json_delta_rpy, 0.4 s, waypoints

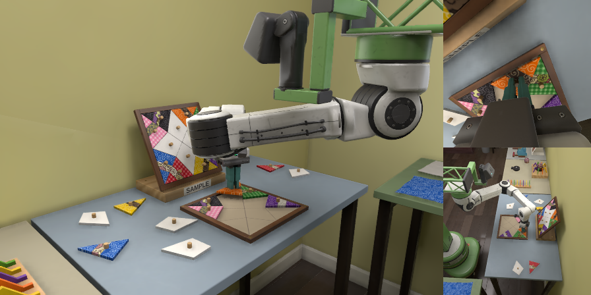R 778 -14 881, 0 0 -100, -33 -94 0, 9. Base. Camera 70 769 1290, 67 -69 -26, -72 -70 0

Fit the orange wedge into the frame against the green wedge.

{"arm": {"position": {"x": 0.0, "y": 0.0, "z": -8.0}, "grip": 0.00}, "base": {"forward": 0.1, "left": 0.0, "turn_left": 0.0}}
